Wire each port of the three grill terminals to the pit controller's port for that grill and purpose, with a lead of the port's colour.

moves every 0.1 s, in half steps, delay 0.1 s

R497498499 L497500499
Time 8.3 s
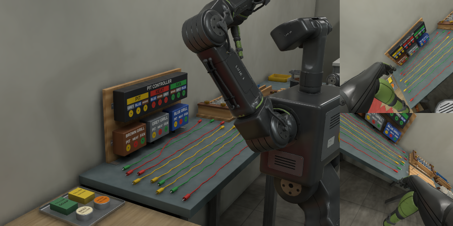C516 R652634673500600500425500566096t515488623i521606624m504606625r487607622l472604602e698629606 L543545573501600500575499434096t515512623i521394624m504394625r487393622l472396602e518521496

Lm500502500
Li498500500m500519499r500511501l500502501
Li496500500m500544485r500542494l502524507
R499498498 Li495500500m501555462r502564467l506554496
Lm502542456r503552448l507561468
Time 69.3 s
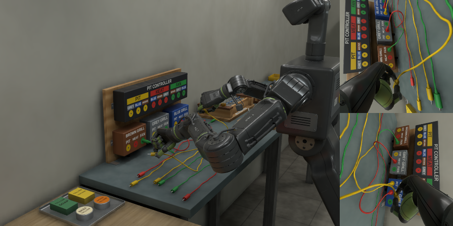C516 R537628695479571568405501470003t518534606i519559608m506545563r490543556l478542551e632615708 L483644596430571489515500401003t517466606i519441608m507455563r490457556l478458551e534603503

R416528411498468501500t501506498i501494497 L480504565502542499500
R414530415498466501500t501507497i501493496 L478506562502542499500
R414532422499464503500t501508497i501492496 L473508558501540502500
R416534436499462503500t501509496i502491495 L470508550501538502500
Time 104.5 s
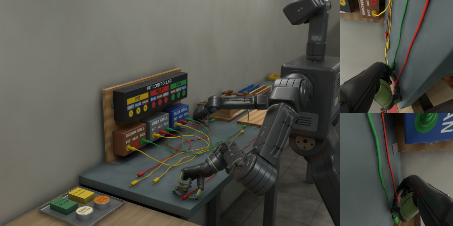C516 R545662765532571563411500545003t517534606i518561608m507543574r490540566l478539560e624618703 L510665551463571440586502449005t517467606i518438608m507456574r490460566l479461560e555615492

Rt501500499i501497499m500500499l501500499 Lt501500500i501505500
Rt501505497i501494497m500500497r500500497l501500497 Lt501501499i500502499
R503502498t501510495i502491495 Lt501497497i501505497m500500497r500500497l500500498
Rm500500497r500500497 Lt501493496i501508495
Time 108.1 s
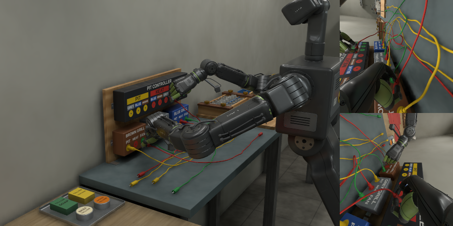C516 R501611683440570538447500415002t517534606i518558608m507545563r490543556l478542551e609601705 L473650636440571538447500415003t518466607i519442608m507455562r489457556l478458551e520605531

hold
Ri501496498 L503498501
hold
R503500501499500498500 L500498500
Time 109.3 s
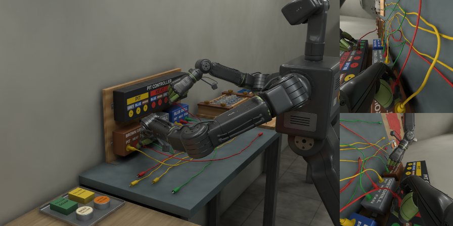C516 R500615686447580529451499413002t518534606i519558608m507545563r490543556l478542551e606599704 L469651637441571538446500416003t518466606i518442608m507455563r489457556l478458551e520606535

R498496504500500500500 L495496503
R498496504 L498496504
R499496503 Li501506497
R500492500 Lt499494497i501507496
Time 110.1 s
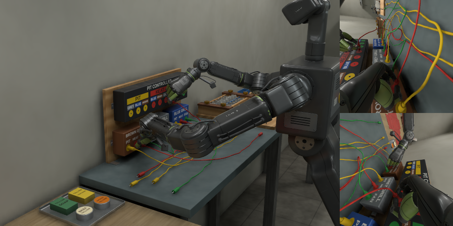C516 R499614687447580529451499413003t518534606i519558608m507545563r490543556l478542551e605598703 L468651638440571538446500416003t518466606i518442608m507455563r489457556l478458551e520606536

R500494500t500509496 Lt500489495
R501496502t500510496i502491495
Rt500510495i502490494
hold
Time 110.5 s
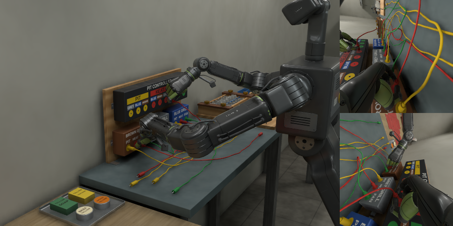C516 R499613687447580529451499413002t518534606i519558608m507545563r490543556l478542551e604597703 L468651638440571538446500416003t518466606i518442608m507455563r489457556l478458551e520606536

hold
R498496501t500513494i502487493r500500501 L498496501t500487494i503513492
Rt502520488i504481487m500500501 L497496502t501480488i504519486r500500501
R496498505t502523485i505478484 L495496503t502476485i505522483
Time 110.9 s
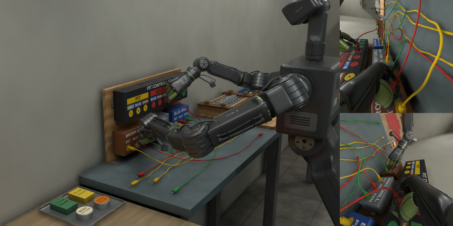C516 R499613687447580529451499413002t518534606i518558608m507545563r490543556l478542551e604597703 L467651638441571538446500416003t518466606i518442608m507455563r489457556l478458551e520606537

R493498507t502524484 L492496505
R493496507m500500499r500500499 L490498507r500500499
R492496510 L490498507
R490498511 L490496507501500502500
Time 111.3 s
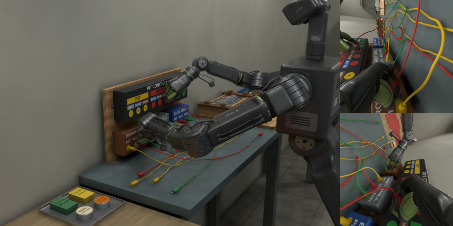C516 R498613688447580529451499413002t519534606i518558608m507545563r490543556l478542551e603597703 L466651638441571538446500416003t518466606i519442608m507455563r490457556l478458551e519606538

R489498512 L487496506
L487498506
hold
hold
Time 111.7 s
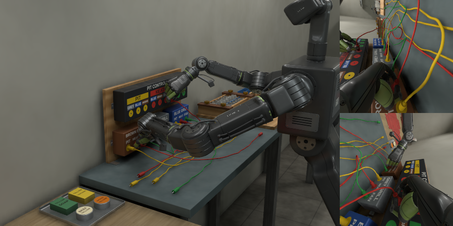C516 R497613688447580529452499413002t519534607i518558608m507545563r490543556l478542551e602597702 L466651639441571539446500416003t518466606i519442608m507455563r490457556l478458551e520606539

hold
hold
hold
R499500506t500519488i504482488 L497496502t500481489i503518488
R506500501t500507497i501493497 L502498499t500493497i501507497
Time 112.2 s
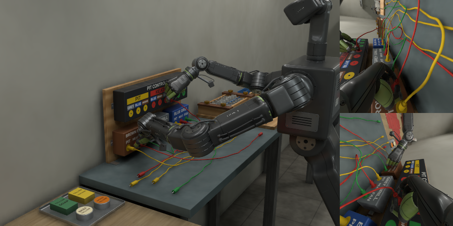C516 R497612688446579529452499412002t519534607i518558608m507545563r490543556l479542551e603597702 L466651639440570539446500416003t519466607i519442608m507455563r490457556l478458551e520606539

Rt500499500i500501500 L504498500t500501500i500499500
R507500500499502498500t501496500i500503500 L504498500t500503500i499497500
R512500497504504507500i500504500 L510498493
R520500490510504515500 L521500489501498502500i500498500
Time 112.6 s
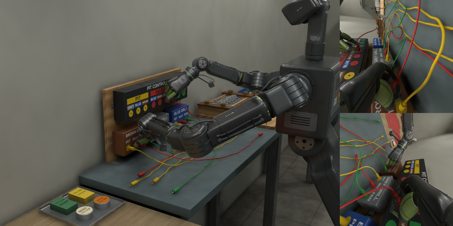C516 R497613688446578530451499413005t519532607i518560608m507545563r490543556l478542551e605598704 L466651639440570539446500416005t519468606i519440608m507455563r490457556l478458551e520606537

R525500484513504520500t499500500 L526500485502498503500
R524498482513504520500m500499505r500498503l500499501 L525500486503498505500i500499500m500500501r500500501l500500501
R514496489508502512500m500498507r500498506l501497503 L516500492m500501505r500502504l500501504
Rt499500500m500498508r500499505l501498506 Lt499500500m500502507r500501503l500501503
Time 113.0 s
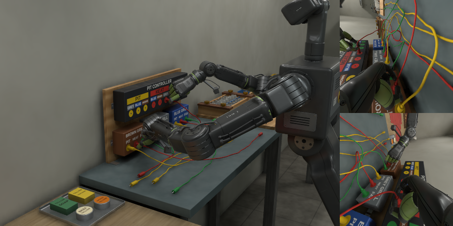C516 R501612686437567539448501415007t519531607i518562608m507544565r490541557l478541552e611603706 L471651636438568539447500415007t518469607i519438608m507455564r490457557l478458551e521607532

R500500500500500500500m500500506r500500503l500499504e499494503 Lm500501507r500502506l501502505
Rm500501505r500500502l500500502 Lm499500506l500500503
Rr500500502l500500502 Lr500500504l500500503
Lr500500502l500500502
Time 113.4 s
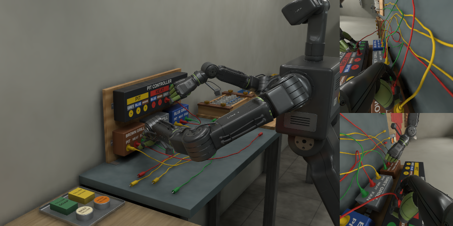C516 R501613686437567540447501415007t518531607i518562608m507543572r490541562l478540556e612602706 L471652636438568539447500415006t518469606i518438608m507457571r490460562l478460556e521607532

R504496500r500500502 Lm500500501r500500502
R504496500r500500502l500500502 Lr500500502l501500501
R504496500r500500502 L504496500r500500502l501500501
hold
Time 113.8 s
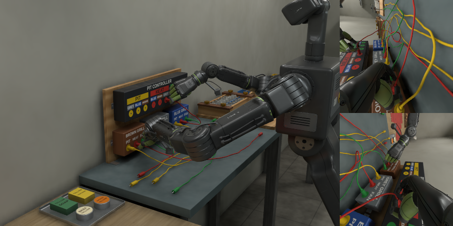C516 R501612686437567539448501415007t518531607i518562608m507544574r490541564l478539559e612602706 L471652636438568539447500415007t518469606i518438608m506457574r490459565l478460558e521607531

Rr500499501
L502496499l500501501
hold
R503498501t499505500i500494500 Lt500495500i500505500
R502502503 L500498500
Ri501494500 Li500505500
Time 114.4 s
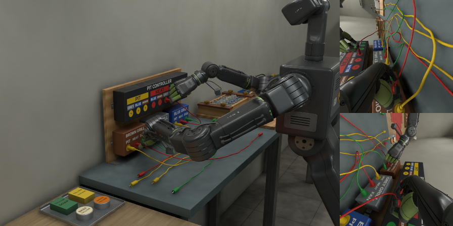C516 R501613686437567539448501415001t517534607i518558609m507544574r490540566l478539559e612602707 L471651636438568539447500415002t518465607i518441608m506457574r490460566l478461560e521607531

R502500503i501494499 L501498502t500498500i501505500
R501498502i501494499 Li501505500
R498496501t500497499i500499499 L499496503t500504500i501506500
R497496502t501501498i501497498m499500499 L497496502t500501499i500502498
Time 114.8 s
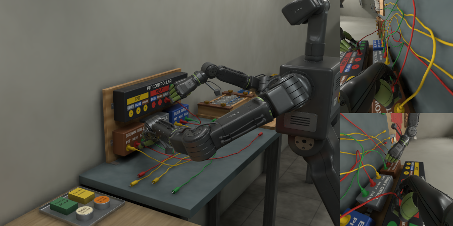C516 R501613686437567539448501415000t517536607i519554608m507544574r490540566l478539559e612602707 L471651636438568539447500415000t518464607i519445609m506457574r490460566l478461560e521607532

R494496506t501505497i501494497m500500497r500500497l501500498 L493496504t500496498i500505497m500500498r500500497l501499498e495494510
R493498507t501507497i501492496 L490496507t501492497i501506496m500500497
R492498510t500507497m500500497r500500497l501501497 L485494507t500492497i501507496m500500497r500500497l501499497
R489498512m500500497r500500497 L482494509m500500497r500500497l501500498
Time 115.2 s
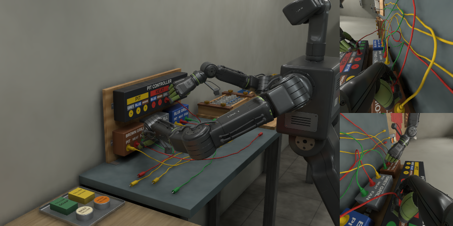C516 R500613687437567539448501415000t518536605i519553608m507544571r490540563l479540557e610601706 L470651636438569539447500415000t518465605i519447607m506457571r490460564l479460557e520606533

R485498514m500500497r500500497l500500498 L478494510m500500497r500500497l500500498
R485498517501502502500m500500497r500500497l500500498 L475494509m500500497r500500497l500500498
R484498520m500500497r500500497l500500498 L472494511
R482498521 L473494510m500500497r500499497l500499498
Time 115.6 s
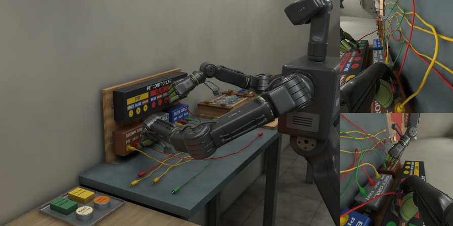C516 R499613687437567539448501415000t518536605i519553607m507544567r490540560l479540554e610601705 L469652637439569539447500415000t519464605i519446606m506457568r490460560l479460555e520607536

R484496520m500500497r500501498l500501498
hold
Lm500499497r500499498l500499498
Rt500507498m500501498r499501499l500501498
R491496515t500506499i501494498m500501499l500500499 L482492505t500494498i501506498m500500499l500500499
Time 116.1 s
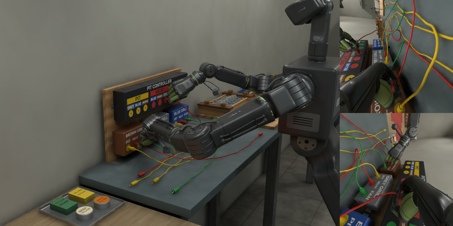C516 R499613687437567539448501415000t519536604i519553606m507544564r490541558l478541552e609601705 L469652637439569539447500415000t519464605i519446606m506456564r490458557l478458552e520607536

R501496509t499501500i500501499m500500502r500500502l500500501 L493492497t499499500i500499500m500499503r500501502l500500501
R511496502t499496502i499508501m500499507r500499506l501498506 L503494491t499504502i499493501m500502506r500502507l501502505
R521496496t499494503i498510501m500499509l501497505 L515494486t499506503i499491501m500501508r500501505l501502507
R530490488500506500500t499493503i498510501l500498505 L524490485500494500500t499507503i498491501m500500504r500500504
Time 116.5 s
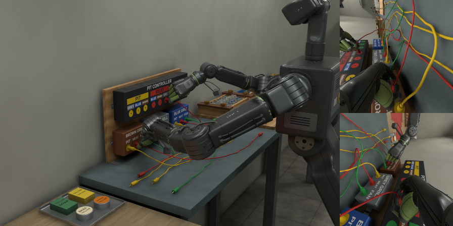C516 R500613687437566540447501415003t518533606i518559607m507543570r490540562l479539556e612602707 L469651636438568539447500415003t518467606i518441607m506457569r490460562l479460556e520606532

R539476482498516501500t500496500i500505500m499500505r500500502l500500503 L528484484500486500500t499503500i499495500m500500502r500500502l500501503
R547470496497528499500t500499499i500501500r500500502l500500502 L527478483500476500500t500501499i500499500m500500502r500500502
R557474518497540499500r500500502 L525476479499468498500m500500502r500500502
R565486541499546498500r500500502 L520478475501462497500m500500502r500500502
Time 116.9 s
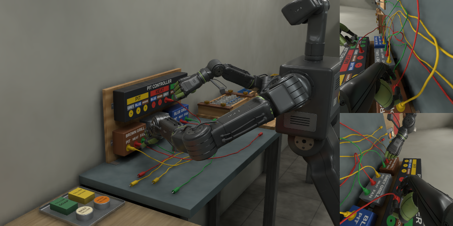C516 R510608688446567551431500428009t517530606i518564608m506543574r490540565l478539559e616603709 L474648631433568527462500407008t517470607i518436608m506457572r490460565l478461559e522605526

R568502568499548498500 L514480470502456499500m500500502
R568516587497548499500 L509484466502454499500m500500502
R566526595497544499500 L504486462502454499500
R563532597499540498500 L501490457500456500500
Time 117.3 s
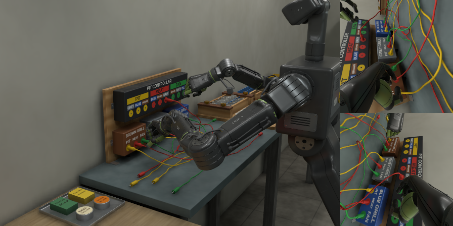C516 R524610703465568564412499453009t517530606i518564608m506543574r490540566l478539559e625604711 L476645624428569508490501400008t517470606i518436608m506457574r490460566l478461559e525610524

R560538600499538498500 L497494452500456500500
R554540598500536500500 L493500452502456499500
R552542600500534500500 L491504453502456499500
R550544599499534498500 L491506456500456500500
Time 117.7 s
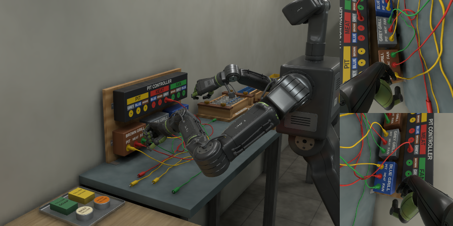C516 R539620728486569571402498483009t517530606i518564608m506543574r490540566l478539559e640607714 L474645612431570481528502404008t517470606i518436608m506457574r490460566l478461559e530617523

R547548598499536498500 L489510457500456500500
R547552598500538500500e523504499 L487514458500456500500
R546556597500538500500 L488518460499456498500
R542560594500540500500 L490520466499456498500
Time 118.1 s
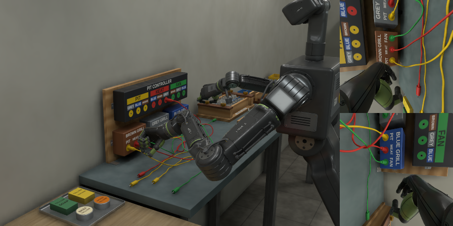C516 R548631748504570572400499507009t517530606i518564608m506543574r490540566l478539559e645607714 L472648603440570462554501416008t517470606i518436608m506457574r490460566l478461559e531620526

R539566589500544500500 L490522473500456500500e502518539
R534568578500544500500 L491524479500458500500e500514540
R522562557500540500500 L493524485500464500500
R512550533500534500500 L495522492500472500500
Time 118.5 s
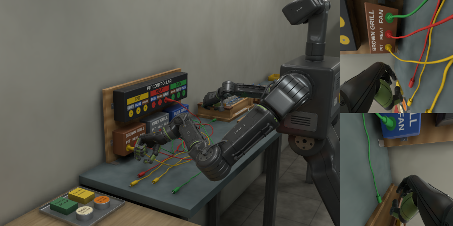C516 R558647767529571564409499542009t517530606i518564608m506543574r490540566l478539559e641613711 L471654597457570444580501440008t517470606i518436608m506457574r490460566l478461559e532625536

R504534514500526500500 L497516495500480500500
R499518503502516499500 L501508497500488500500
R501506497 L502502499500494500500
L502500499
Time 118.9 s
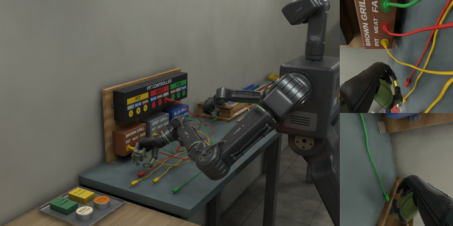C516 R559653769538571560416500554009t517530606i518564608m506543574r490540566l478539559e635615708 L470656596464570439586501449008t517470606i518436608m506457574r490460566l478461559e533626540

R502498499500500500500
hold
hold
hold
R501496497
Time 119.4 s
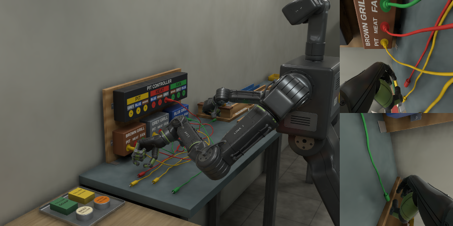C516 R559653769538571560416500554009t517530606i518564608m506543574r490540566l478539559e635615708 L470657596463570439586501449008t517470606i518436608m506457574r490460566l478461559e533626540

R498496497 L498498497
R497496495 L498500497
hold
hold
hold
